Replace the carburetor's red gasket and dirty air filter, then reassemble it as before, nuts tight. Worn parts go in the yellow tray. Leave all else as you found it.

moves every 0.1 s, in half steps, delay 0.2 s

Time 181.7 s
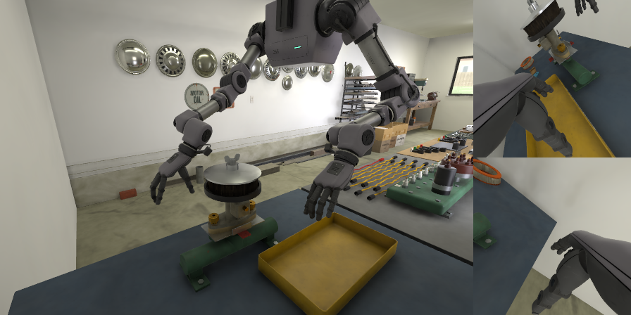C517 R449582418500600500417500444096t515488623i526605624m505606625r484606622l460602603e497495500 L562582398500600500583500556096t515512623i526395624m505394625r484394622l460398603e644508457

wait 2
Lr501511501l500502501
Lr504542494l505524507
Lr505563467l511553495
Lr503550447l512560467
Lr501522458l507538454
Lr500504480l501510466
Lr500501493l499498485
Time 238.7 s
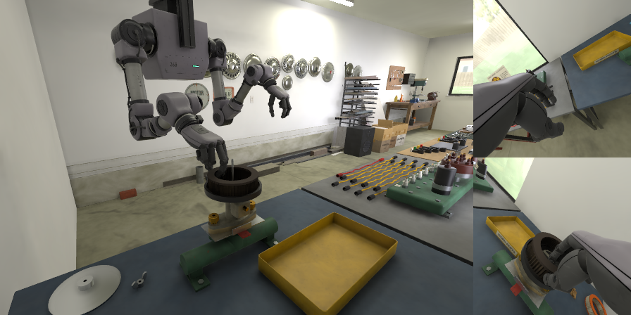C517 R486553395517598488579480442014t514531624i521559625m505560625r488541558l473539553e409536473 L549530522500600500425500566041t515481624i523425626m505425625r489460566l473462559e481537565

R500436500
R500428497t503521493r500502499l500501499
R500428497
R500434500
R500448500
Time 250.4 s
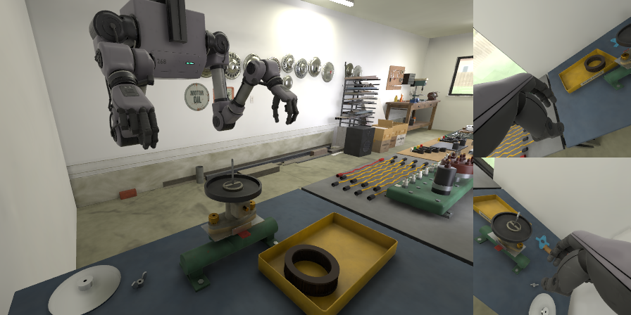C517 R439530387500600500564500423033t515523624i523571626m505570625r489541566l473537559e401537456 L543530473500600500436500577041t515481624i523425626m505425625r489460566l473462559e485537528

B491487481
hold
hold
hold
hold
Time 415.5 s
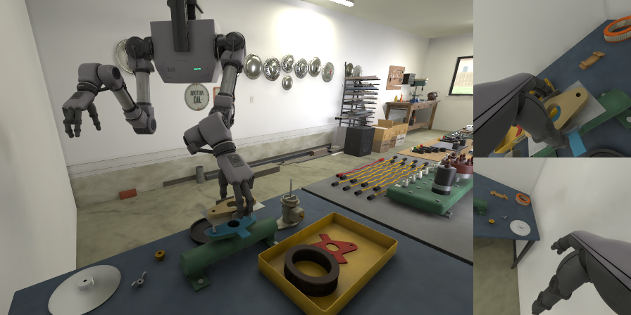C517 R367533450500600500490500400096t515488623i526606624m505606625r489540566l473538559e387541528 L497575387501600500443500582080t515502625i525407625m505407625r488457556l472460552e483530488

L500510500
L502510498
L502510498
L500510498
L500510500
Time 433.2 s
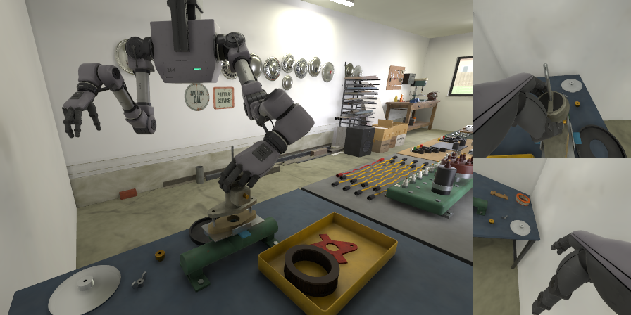C517 R367533450500600500490500400096t515488623i526606624m505606625r489540566l473538559e387541528 L497559387457587526561507579038t515478623i523422624m505427625r488457556l472460551e520515471

L500504498
L500506498
L502506498
L502508498
L502512500
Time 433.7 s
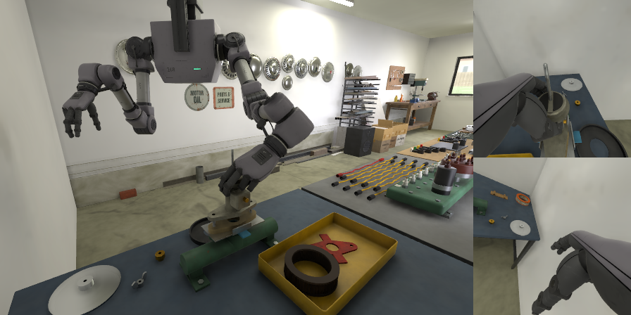C517 R367533450500600500490500400096t515488623i526606624m505606625r489540566l473538559e387541528 L497561387457586526561507579038t515478623i523423624m505427625r488457556l472460551e519515471

L500516502
L500496502
L499496506
hold
hold
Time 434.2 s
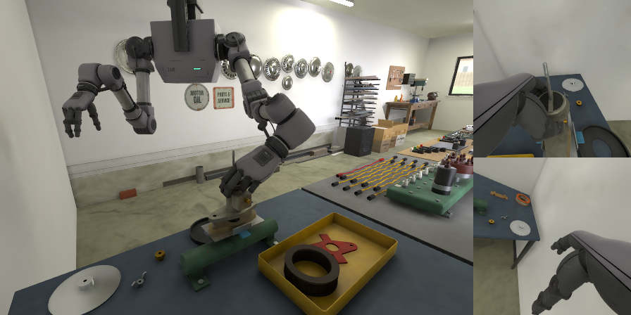C517 R367534450500600500490500400096t515488623i526606624m505606625r489540566l473538559e387541528 L498561386457586525561508579038t516478623i523423624m505427624r488457556l472460551e519515470

hold
hold
L500492500t505458484m500523490
L500486500
L500482498
L502482496
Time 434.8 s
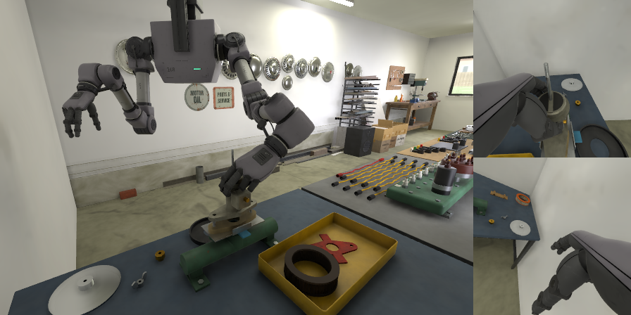C517 R367533450500600500490500400096t515488623i526606624m505606625r489540566l473538559e387541528 L497561387457586526561507579038t515478623i523423624m505427624r488457556l472460551e519515471

hold
hold
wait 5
L500496500
L498496502500500502500
L496498502
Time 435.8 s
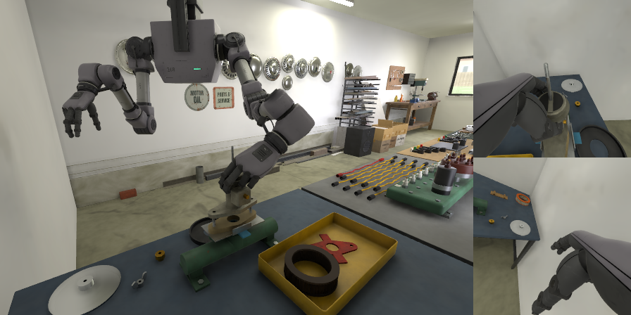C517 R367533450500600500490500400096t515488623i526606624m505606625r489540566l473538559e387541528 L497559387457586526561507579038t515478623i523423624m505427624r488457556l472460551e520515471

L500500500
L500500498
L502502498
L502504498
L502506498
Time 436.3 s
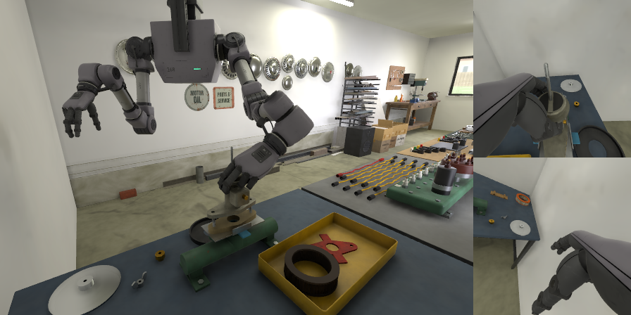C517 R367533450500600500490500400096t515488623i526606624m505606625r489540566l473538559e387541528 L497560388456586526561508579038t515478623i523423624m505427624r488457556l472460551e520516472

L500506498
L500506498
L502506498
L500506498
L502504498
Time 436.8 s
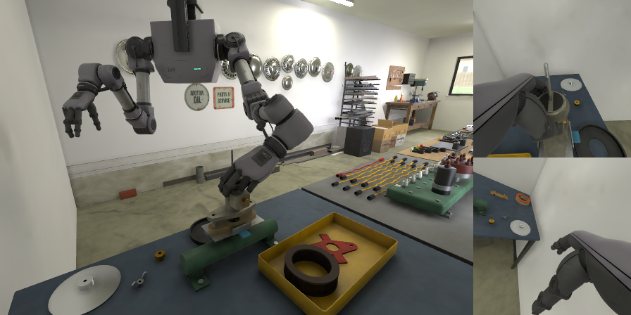C517 R367533450500600500490500400096t515488623i526606624m505606625r489540566l473538559e387541528 L497562388456586526561508579038t515478623i523423624m505427624r488457556l472460551e519515471

L500506498
L500506498
L502506498
L502506498
L500506498
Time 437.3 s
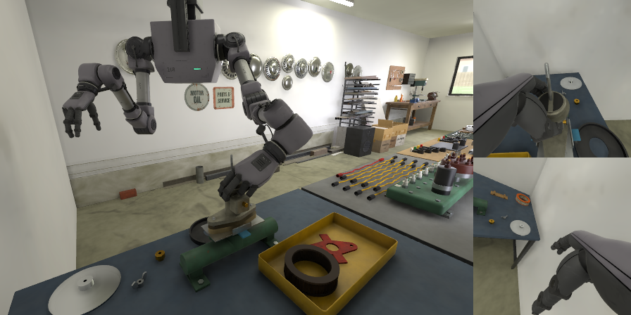C517 R367533450500600500490500400096t515488623i526606624m505606625r489540566l473538559e387541528 L497565388456586526561507579038t515478623i523423624m505427624r488457556l472460551e519515471

L500506498
L502506496
L502504496
L500502498
hold
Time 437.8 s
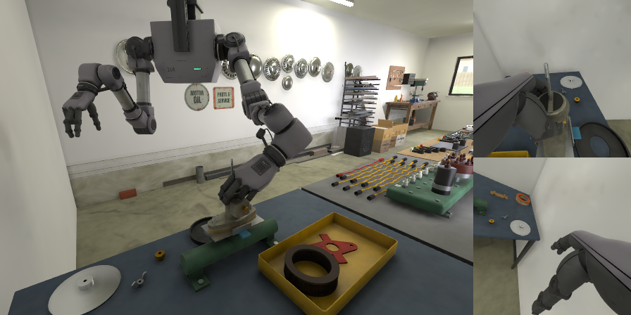C517 R367533450500600500490500400096t515488623i526606624m505606625r489540566l473538559e387541528 L497567388456586526561508579038t515478623i523423624m505427624r488457556l472460551e518514470

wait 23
L500496498
hold
hold
hold
L500496498
Li498525495m500523489
hold
hold
Lt506460486i498524495m500522490
L500500498t503480496i499512499m500511496
Lt500500499i500501500m500501500
Lt499500500i500499500m500499500
Lt500499500
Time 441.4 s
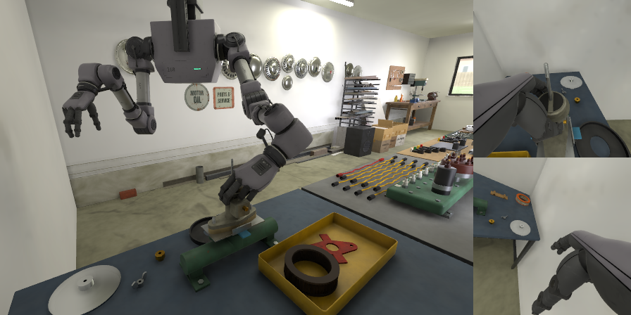C517 R367533450500600500490500400096t515488623i526606624m505606625r489540566l473538559e387541528 L497567387456586526561508579040t516479623i523422625m505427624r488457556l472460551e518514470

Lt500499500m500499500
Lt500499500i500499500m500498500
Lt500504500i500496500m500493500r500501501l500500501
Lt500510501i501491500m500488500r500501505l500501504
Lt501516501i501488500m500485500r500501505l501502505
Lt500513501i501490500r500501505l501502506
Lt500506501i500496501m500495501r500501505
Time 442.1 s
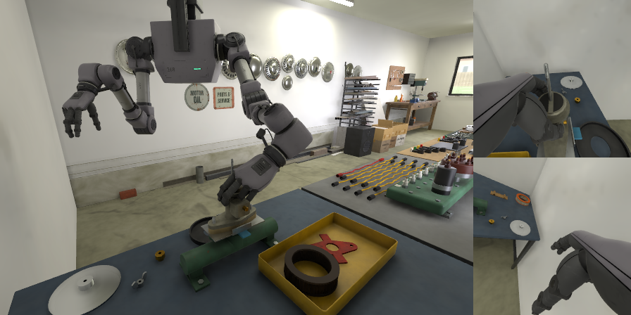C517 R367533450500600500490500400096t515488623i526606624m505606625r489540566l473538559e387541528 L497567387456586526561508579053t515486623i524416625m505419625r488458557l472460552e518515470

Lr500501505l500500503
Li500503500l500500502
hold
L500496500
L500490500r500501501
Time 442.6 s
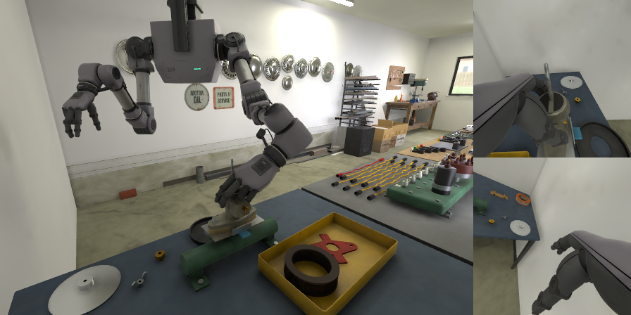C517 R367533450500600500490500400096t515488623i526606624m505606625r489540566l473538559e387541528 L497567387456586526561508579074t515497625i525408626m505409626r489460565l473462559e518515470

L498476500
L498464502
L500462500
L500470500
L500480500
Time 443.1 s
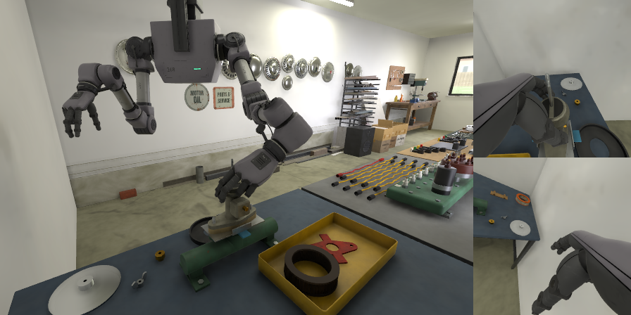C517 R367533450500600500490500400096t515488623i526606624m505606625r489540566l473538559e387541528 L497563387456586526561508579073t515497625i524409625m505409626r489460566l473462559e519516471

hold
L500498500
hold
hold
hold
hold
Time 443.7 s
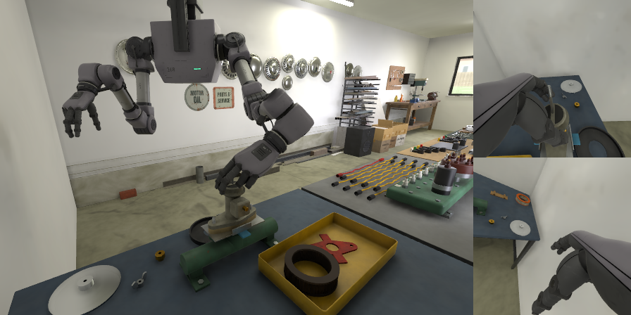C517 R367533450500600500490500400096t515488623i526606624m505606625r489540566l473538559e387541528 L497558387456586526561508579073t515497625i524409625m505409626r489460566l473462559e520516472

L498500502
hold
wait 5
L498484504i500504501m500502500
L497466510500498498500t500496500i499507501m500505500
L496448519500492496500t500493499i499510500m500508499
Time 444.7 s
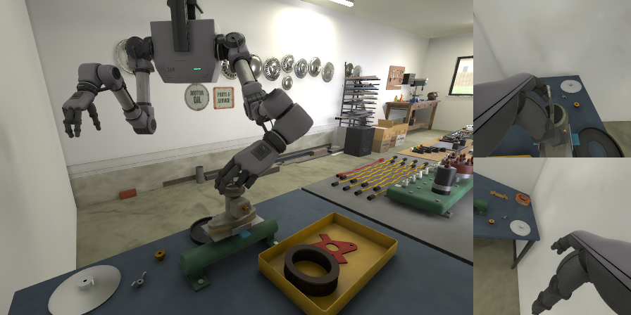C517 R367533450500600500490500400096t515488623i526606624m505606625r489540566l473538559e387541528 L497558388456586526561508579073t515497625i524409625m505409626r489460566l473462559e520516472

L495440527502488496500t500490500i499510500m500510500
L493440533501482492500t500490500i500505500m500511500
L492444539501476488500t500495500i500504500m500505500
L491456547501470488500t500497500i500504500m500505500
L493472553503468486500t500497500
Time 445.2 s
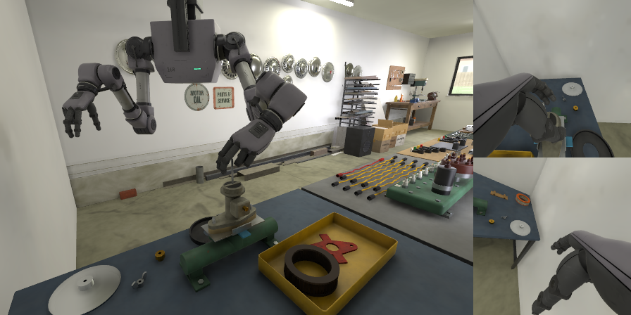C517 R367533450500600500490500400096t515488623i526606624m505606625r489540566l473538559e387541528 L495545393458588522554505584051t515487625i523422626m505421626r489460566l473462559e523522480

L496492557503466486500t500496500m500502500
L499508554501466486500t500492499i500504499m500504499r500499499l500500499
L505530556500468484500t500498500i500500499m500500499l500500501
L510546557502468484500i500499500m500499500l500500501
L512564557502466484500l500500501
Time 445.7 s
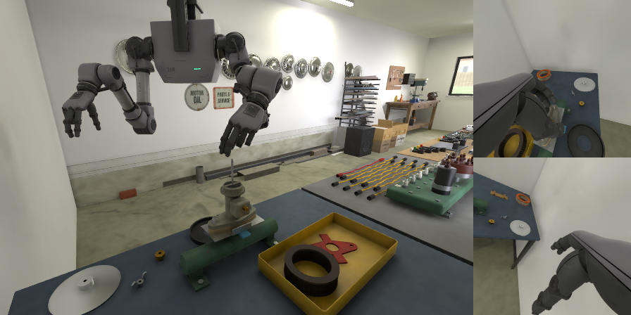C517 R367533450500600500490500400096t515488623i526606624m505606625r489540566l473538559e387541528 L494540406465593511527499596040t515481624i523426625m505426625r489460566l473462559e521532496

L515578555500466484500r500500501
L517592553500468484500l500500499
L521596546502468484500
L520602542502468484500
L520606538500468484500
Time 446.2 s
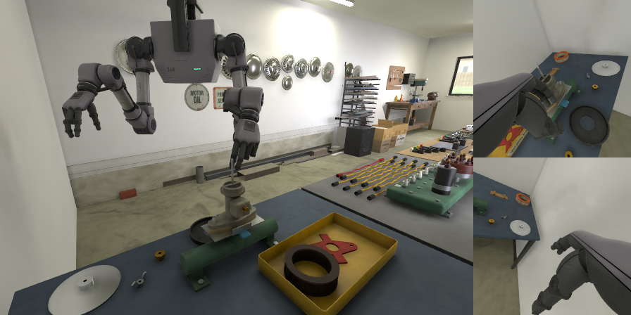C517 R367533450500600500490500400096t515488623i526606624m505606625r489540566l473538559e387541528 L499557421477597502496497600041t515481625i523425625m505425625r489460566l473462560e508541519

L519606532500468484500
L516602525501470486500
L512592517501476488500
L509580511499484492500
L507564505499492494500
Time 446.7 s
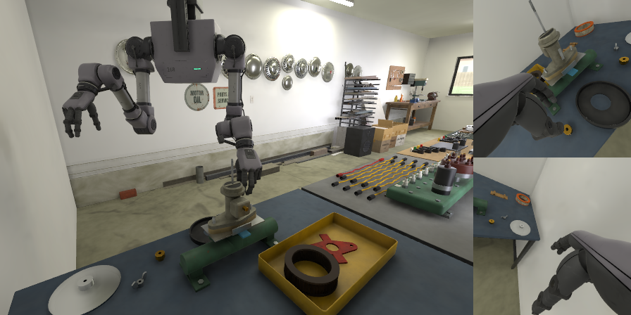C517 R367533450500600500490500400096t515488623i526606624m505606625r489540566l473538559e387541528 L505584430490599499467498594041t515481625i523425625m505425625r489460566l473462559e496542535

L502552504500496496500
L500536500
L500526500
L500514500
hold
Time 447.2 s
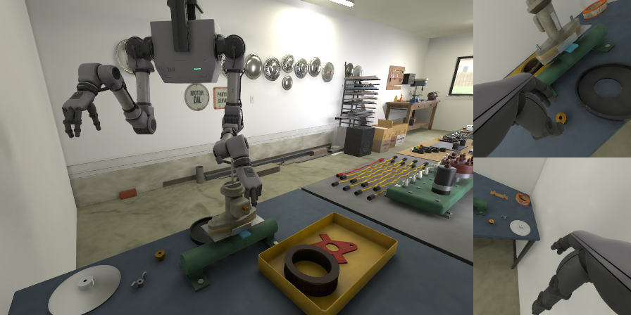C517 R367533450500600500490500400096t515488623i526606624m505606625r489540566l473538559e387541528 L506600432495600498459500591041t515481625i523425625m505425625r489460566l473462559e494542536

L500500500
hold
hold
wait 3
L502510500
L502520500
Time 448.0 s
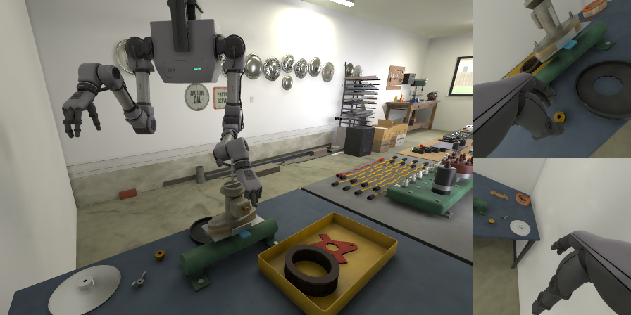C517 R367533450500600500490500400096t515488623i526606624m505606625r489540566l473538559e387541528 L506602432495600498459500591041t515481625i523425625m505425625r489460566l473462559e494542535

L504528502
L504532502
L502528500
L500522500
L500512500
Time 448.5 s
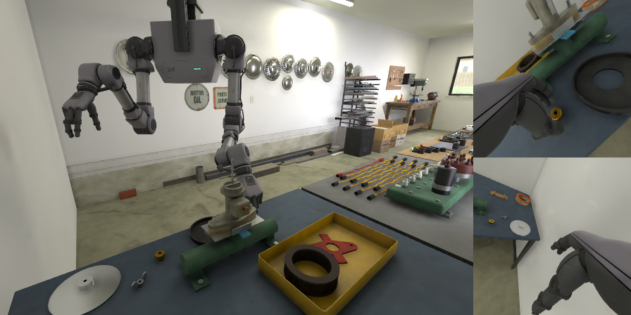C517 R367533450500600500490500400096t515488623i526606624m505606625r489540566l473538559e387541528 L507608432495600498459500591041t515481625i523425625m505425625r489460566l473462559e495542535

L500506500
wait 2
Lt500499500
Lt500496500i500504500m500504500
Lt500495500i500505500m500505500
Lt500495500i500505500m500505500
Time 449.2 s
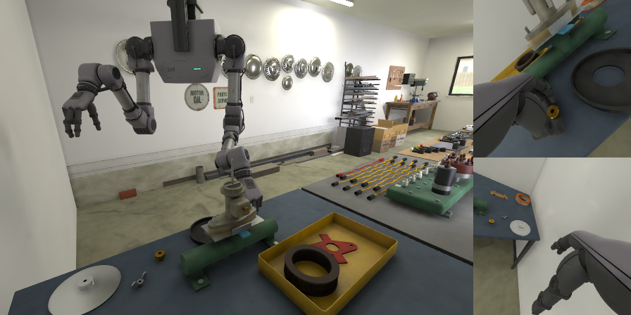C517 R367533450500600500490500400096t515488623i526606624m505606625r489540566l473538559e387541528 L507611432495600498459500591041t515481625i523425625m505425625r489460566l473462559e495542534

Lt500495500i500505500m500505500
Lt500496500i500505500m500505500
Lt500496500i500505500m500505500
Lt500495500i499505500m500505500
Lt500495500i499505500m500505500
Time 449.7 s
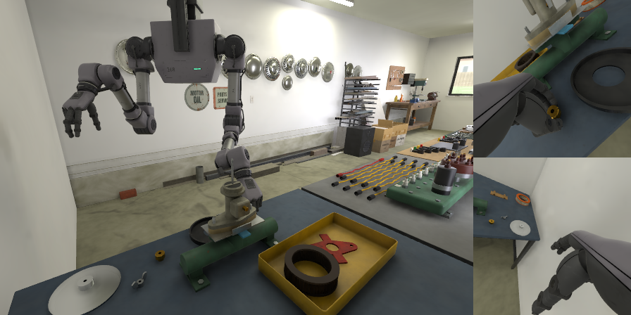C517 R367533450500600500490500400096t515488623i526606624m505606625r489540566l473538559e387541528 L507611432495600498459500591026t515473625i522433625m505433625r489460566l473462559e495542534

Lt500499500i500501500m500501500
Lt501490497i500505498m500504498r500500498l500500499
Lt502482494i499508497m500507496r500500497l500500497
Lt502478492i499511496m500510495
Lr500500497l500500498
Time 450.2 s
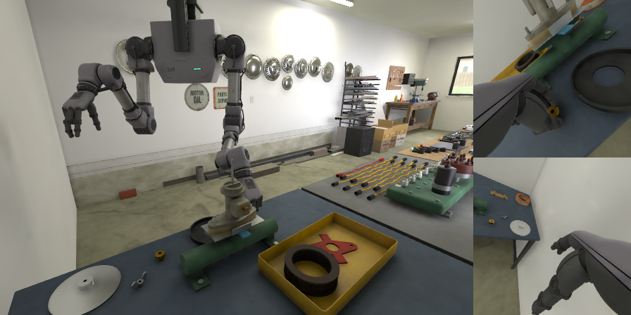C517 R367533450500600500490500400096t515488623i526606624m505606625r489540566l473538559e387541528 L507610432495600498459500591020t515472625i522436626m505436626r489460566l473462559e495542534

Li499511497m500511496r500500497l500500498
Ll500500498
Lr500500497l500500498
hold
Li499511496r500499497l500499498
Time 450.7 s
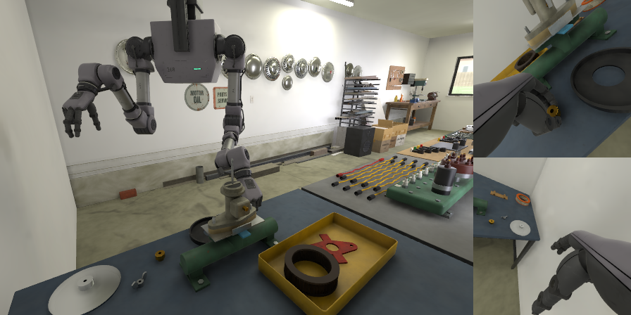C517 R367533450500600500490500400096t515488623i526606624m505606625r489540566l473538559e387541528 L507611432495600498459500591018t515469624i522437625m505436625r489459561l473462555e495542534

hold
hold
L500486500r500499498l500499498
L500472500
L500460502500498500500
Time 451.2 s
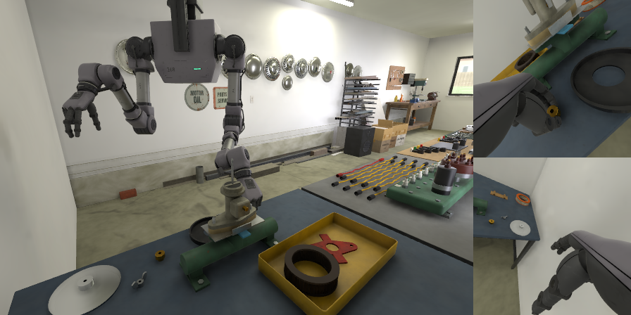C517 R367533450500600500490500400096t515488623i526606624m505606625r489540566l473538559e387541528 L507611432495600498459500591018t515470624i522437625m505437625r488459558l473461553e495542534

L500454504
L500448502500496500500
L500444496
L501444486500496500500
L502446476
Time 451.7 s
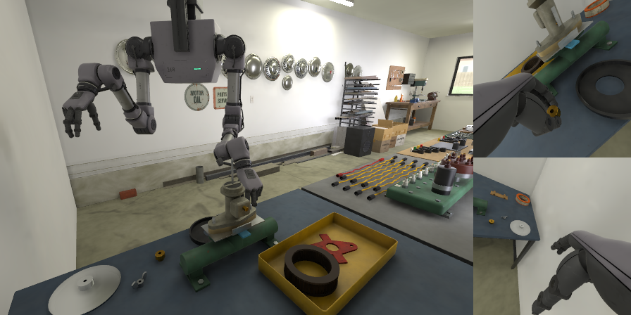C517 R367533450500600500490500400096t515488623i526606624m505606625r489540566l473538559e387541528 L507600432495600497457500590018t515470624i522437625m505437625r488458556l472461551e495542536

L501452470502498500500
L502454464502498500500
L504456459500498500500
L504458455500498500500
L504464455500498500500
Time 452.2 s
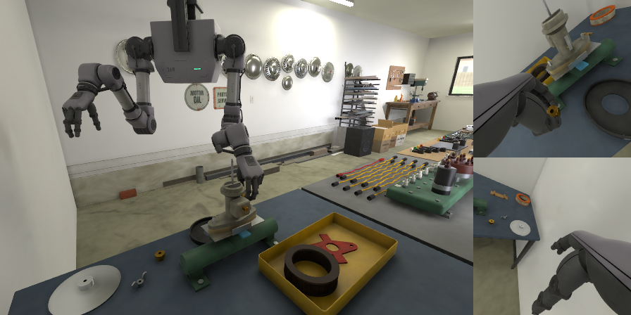C517 R367533450500600500490500400096t515488623i526606624m505606625r489540566l473538559e387541528 L507586426495600498455500589018t515470624i522437625m505437625r488458556l472461551e494542530

L503464453500498500500
L503464451500498500500
L503466451500498500500
L503470449500498500500
L505472447
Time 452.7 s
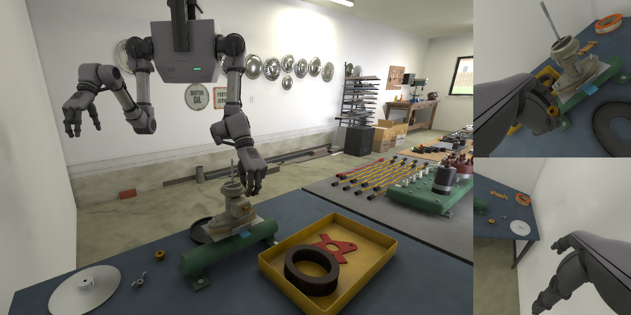C517 R367533450500600500490500400096t515488623i526606624m505606625r489540566l473538559e387541528 L508576414495600498453500589018t515470624i522437625m505437625r488458556l472461551e494541517

L505472447500498500500
L503478449500496500500
L504492455
L503506466
L502516482
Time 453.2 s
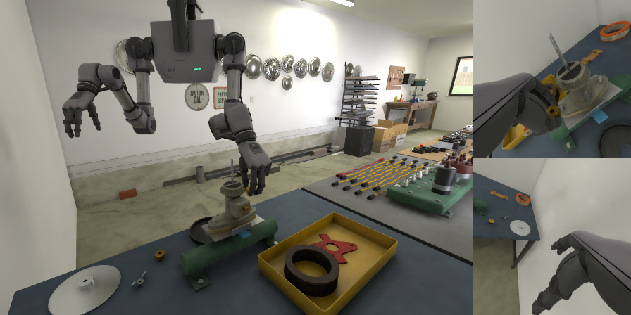C517 R367533450500600500490500400096t515488623i526606624m505606625r489540566l473538559e387541528 L509569400494600498452499587018t515470624i522437625m505437625r488458556l472461551e495537503

L499516494
L500512500
hold
hold
hold
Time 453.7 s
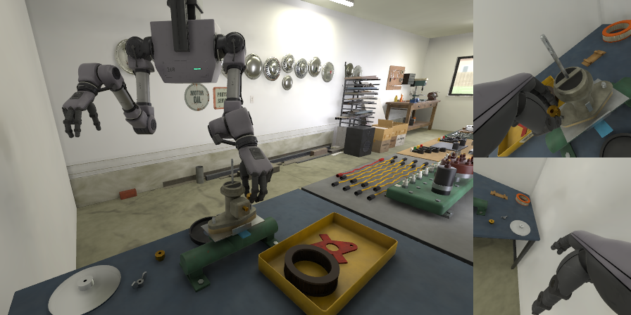C517 R367533450500600500490500400096t515488623i526606624m505606625r489540566l473538559e387541528 L509572396495600498451499587018t515470624i522437625m505437625r488458556l472461551e495536498

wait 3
L498502500
hold
L498504502
hold
L500506500
L500508498
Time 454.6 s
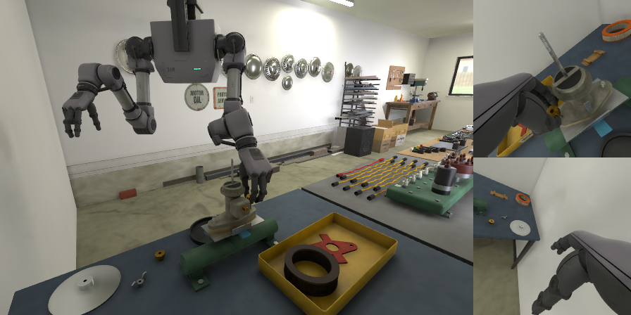C517 R367533450500600500490500400096t515488623i526606624m505606625r489540566l473538559e387541528 L509573396495600498451499587018t515470624i522437625m505437625r488458556l472461551e495536499

L500508500
L500508500
L500510500
L500510500
L500508500
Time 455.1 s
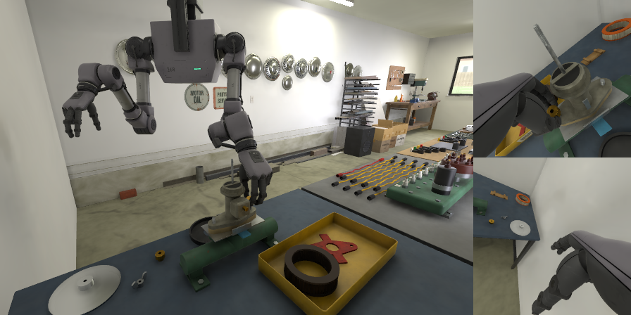C517 R367533450500600500490500400096t515488623i526606624m505606625r489540566l473538559e387541528 L509575396495600498451499587018t515470624i522437625m505437625r488458556l472461551e495536499

L500510500
hold
hold
L500500500500500500500
hold
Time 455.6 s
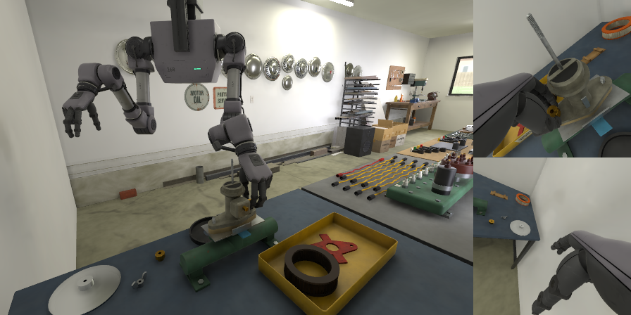C517 R367533450500600500490500400096t515488623i526606624m505606625r489540566l473538559e387541528 L509577396495600497451500587018t515470624i522438625m505437625r488458556l472461551e495536499

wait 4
Lt502482495i499508498m500509497r500499500l500499500
Lt501492498i500504499m500504498
Lt500501500i500499500m500499500r500501500l500501500
Lr500501500l500501500
Li500499500m500499500
Lt500500499i500499500m500499500
Lt500502500i500498500m500498500
Lt500506500i501494500m500493500r500501502l500500502
Lt500509500i501491500m500491500r500501505l500501504
Lt500511500i501489500m500489500r500501506l500502505
Lt500511500i501488500m500489500r500501506l500501505
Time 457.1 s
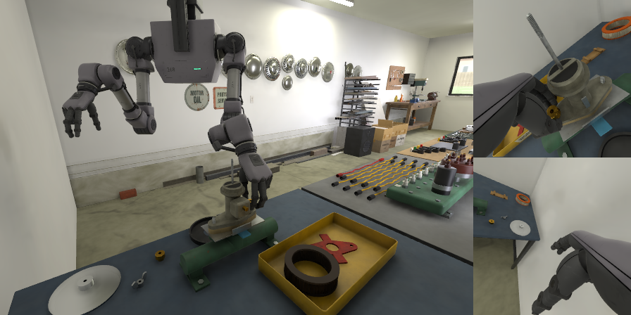C517 R367533450500600500490500400096t515488623i526606624m505606625r489540566l473538559e387541528 L509577396495600497451500587030t515476624i522432625m505431625r488459557l473461552e495536499

Lt500510500i501489500m500490500r500501505l500500504
Ll500500503
Lr500500502
hold
hold
